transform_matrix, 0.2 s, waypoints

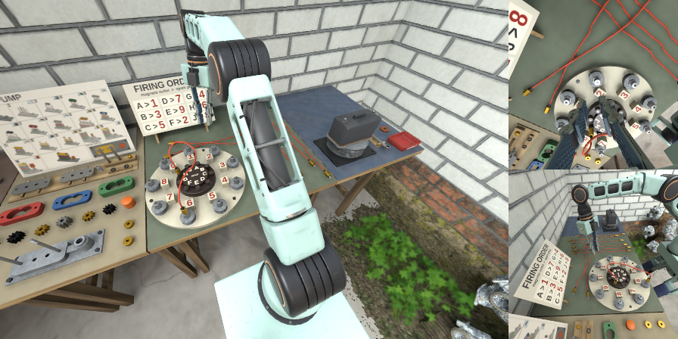R 618 50 186, -16 12 -98, -64 -77 1, 24. Base. Camera -9 105 591, 60 -25 -76, -38 -92 0
matrix: 0.754 -0.636 -0.165 0.618 -0.624 -0.771 0.125 0.050 -0.207 0.009 -0.978 0.186; gripper: 0.024
base: 0.000 0.000 0.000

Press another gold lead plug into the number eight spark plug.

matrix: 0.528 -0.834 -0.162 0.631 -0.801 -0.552 0.231 0.065 -0.282 0.008 -0.959 0.174
